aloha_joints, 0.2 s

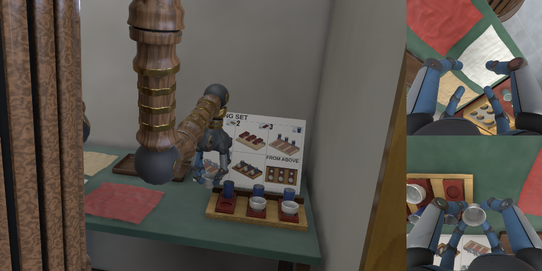R joints -35 8 34 102 -4 -109 -57, 578 -210 109, 0 1 -100, 56 83 0, 46, tips 0 -33 179, 33 0 179, 0 33 179, -35 0 179. L joints -79 30 109 129 -31 -114 -36, 449 301 199, 0 -1 -100, -98 -18 0, 79, tips 0 50 179, 49 0 179, 0 -49 179, -49 0 179. Torso joints 560. Base. Camera -587 -576 617, 91 31 -28, 34 -94 6
[-1.386, 0.532, 1.896, 2.244, -0.546, -1.996, -0.620, 0.40, 0.000, 0.050, 0.179, 0.049, 0.000, 0.179, 0.000, -0.049, 0.179, -0.049, 0.000, 0.179, -0.603, 0.137, 0.601, 1.789, -0.076, -1.899, -1.000, 0.24, 0.000, -0.033, 0.179, 0.033, 0.000, 0.179, 0.000, 0.033, 0.179, -0.035, 0.000, 0.179, 0.560, 0.000, 0.000, 0.000]

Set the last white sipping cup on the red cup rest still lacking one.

[-1.386, 0.532, 1.896, 2.244, -0.546, -1.996, -0.620, 0.41, 0.000, 0.050, 0.179, 0.049, 0.000, 0.179, 0.000, -0.049, 0.179, -0.049, 0.000, 0.179, -0.570, 0.114, 0.615, 1.817, -0.067, -1.910, -1.046, 0.16, 0.000, -0.023, 0.175, 0.020, -0.001, 0.174, 0.000, 0.021, 0.173, -0.021, -0.001, 0.174, 0.560, 0.000, 0.000, 0.000]
